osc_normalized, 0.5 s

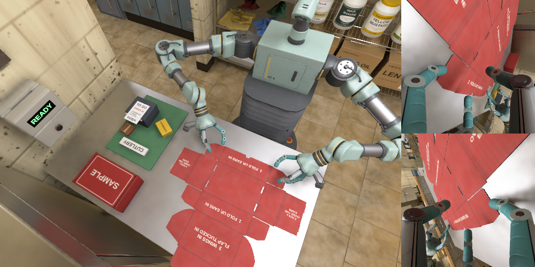R 497 -158 49, 50 58 -65, -78 -4 -63, 79, tips 0 -46 146, 44 27 148, -40 23 146. L 496 161 49, 49 -58 -65, 78 -4 63, 80, tips 0 46 147, 45 -27 147, -40 -23 147. Base. Camera 892 56 985, -40 -27 -88, -46 88 -7

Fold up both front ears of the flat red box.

[-0.009, 0.130, 0.225, 0.000, 0.000, 0.000, 0.03, 0.000, 0.000, 0.000, -0.044, -0.035, -0.005, 0.000, 0.000, 0.000, -0.003, -0.128, 0.221, 0.000, 0.000, 0.000, 0.02, 0.000, 0.000, 0.000, -0.030, 0.029, -0.001, 0.000, 0.000, 0.000, 0.000, 0.000, 0.000]
